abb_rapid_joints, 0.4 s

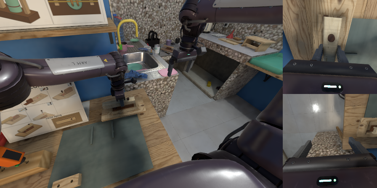R joints -23 141 24 90 -80 46 116, 484 -379 303, 0 0 -100, 0 100 0, 110. L joints 114 -5 -119 71 -68 32 -110, 528 -47 133, 0 0 -100, -99 11 0, 37. Torso joints 674. Base. Camera 133 -30 587, 66 -24 -71, -34 -94 0
T_ROB_R: MoveAbsJ [-23.2,141.1,24.2,90.0,-79.7,45.6,116.1], vmax, fine, tool0;
T_ROB_R: g_MoveTo 110.0;
T_ROB_L: MoveAbsJ [113.8,-4.6,-119.1,70.7,-67.8,32.3,-110.4], vmax, fine, tool0;
T_ROB_L: g_MoveTo 37.5;
Set_torso [674.3];
Set_base [0.0,0.0,0.0];

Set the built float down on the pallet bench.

T_ROB_R: MoveAbsJ [-23.0,141.0,24.2,90.2,-79.8,45.6,116.2], vmax, fine, tool0;
T_ROB_L: MoveAbsJ [107.9,-11.1,-129.6,49.2,-66.4,40.9,-119.2], vmax, fine, tool0;
T_ROB_L: g_MoveTo 0.0;
